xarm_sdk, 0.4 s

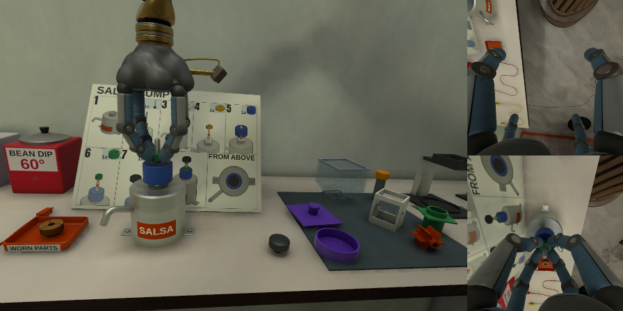R 547 126 939, 0 0 -100, -41 91 0, 20, tips 0 -20 178, 20 0 179, -1 20 178, -20 0 179. L 338 480 1086, 8 -3 -100, -91 -40 -6, 195, tips 0 110 179, 110 0 179, 0 -110 179, -110 0 179. Base. Camera 103 217 1062, 83 -48 -28, -48 -87 7
right.set_servo_cartesian([547.4, 126.2, 938.9, -179.9, 0.0, -156.0])
right.set_gripper_position(87)
right.move_thumb(0.0, -19.6, 178.2)
right.move_index(20.0, -0.1, 178.8)
right.move_middle(-0.5, 20.0, 178.3)
right.move_ring(-19.6, -0.2, 178.6)
left.set_servo_cartesian([338.4, 480.3, 1085.7, -176.6, -3.6, -66.5])
left.set_gripper_position(850)
left.move_thumb(0.0, 109.8, 178.8)
left.move_index(109.9, 0.0, 178.8)
left.move_middle(0.0, -109.9, 178.8)
left.move_ring(-109.9, 0.0, 178.8)
base.move(0.0, 0.0, 0.0)

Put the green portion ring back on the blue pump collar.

right.set_servo_cartesian([546.8, 126.6, 933.0, -179.9, 0.0, -156.0])
right.set_gripper_position(101)
right.move_thumb(0.0, -21.8, 178.5)
right.move_index(22.3, -0.2, 179.3)
right.move_middle(-0.5, 21.2, 178.4)
right.move_ring(-21.8, -0.1, 179.0)
left.set_servo_cartesian([338.3, 480.4, 1085.7, -176.7, -3.6, -66.5])
base.move(-0.1, -0.2, 0.0)
